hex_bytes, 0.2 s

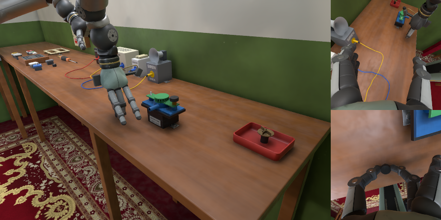R -163 310 627, 5 100 -7, 53 -9 -85, 20, tips 0 -20 144, 23 100 131, 0 17 146, -23 98 133. L -284 145 924, 63 59 -50, -56 -9 -82, 126, tips 0 76 145, 23 -74 147, 0 -74 147, -23 -74 147. Base. Camera 335, -2 44 90, 100 5 0

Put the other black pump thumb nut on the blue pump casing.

8068157337FD80678DF7680081F7FD8007E581B8007EA7EE8007BB834800800800800800800000800800800800800800800800800800800800800800800
